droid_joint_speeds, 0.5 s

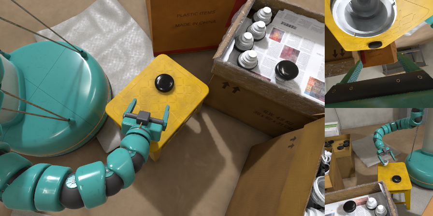R joints 29 -1 36 24 -49 28 92, 428 -279 366, 42 75 -51, -87 49 0, 98. Torso joints 237. Camera 400 -499 967, 10 32 -94, 96 -29 0

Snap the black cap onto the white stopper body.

[-0.36, 0.09, -0.14, 0.14, -0.98, 0.03, 0.93, 0.11, -0.001]
